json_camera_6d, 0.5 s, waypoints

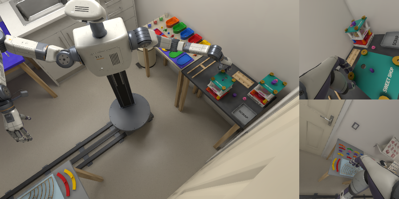R -621 149 950, 6 47 88, 30 83 -46, 96, tips 15 -12 123, 21 106 124, 4 106 125, -13 107 122, -28 104 102. L 531 -210 1335, 7 48 88, -99 13 0, 31, tips 15 -24 124, 23 -70 126, 6 -70 125, -10 -41 65, -21 -39 59. Base. Camera 1276, -6 -47 -88
{"right": {"position": [-0.621, 0.149, 0.950], "rotation": [0.951, -0.294, 0.093, 0.302, 0.834, -0.462], "gripper": 0.096, "thumb": [0.015, -0.012, 0.123], "index": [0.021, 0.106, 0.124], "middle": [0.004, 0.106, 0.125], "ring": [-0.013, 0.107, 0.122], "little": [-0.028, 0.104, 0.102]}, "left": {"position": [0.531, -0.210, 1.335], "rotation": [0.112, 0.870, -0.480, -0.991, 0.130, 0.005], "gripper": 0.031, "thumb": [0.015, -0.024, 0.124], "index": [0.023, -0.070, 0.126], "middle": [0.006, -0.070, 0.125], "ring": [-0.010, -0.041, 0.065], "little": [-0.021, -0.039, 0.059]}, "base": [0.000, 0.000, 0.000]}

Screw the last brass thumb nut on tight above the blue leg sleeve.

{"right": {"position": [-0.621, 0.150, 0.950], "rotation": [0.951, -0.294, 0.092, 0.302, 0.834, -0.461], "gripper": 0.096, "thumb": [0.015, -0.012, 0.123], "index": [0.021, 0.106, 0.124], "middle": [0.004, 0.106, 0.125], "ring": [-0.013, 0.107, 0.122], "little": [-0.028, 0.104, 0.102]}, "left": {"position": [0.529, -0.208, 1.334], "rotation": [0.881, 0.391, -0.267, -0.470, 0.792, -0.391], "gripper": 0.022, "thumb": [0.015, -0.029, 0.124], "index": [0.023, -0.064, 0.126], "middle": [0.006, -0.066, 0.125], "ring": [-0.010, -0.041, 0.066], "little": [-0.021, -0.039, 0.060]}, "base": [0.000, 0.000, 0.000]}
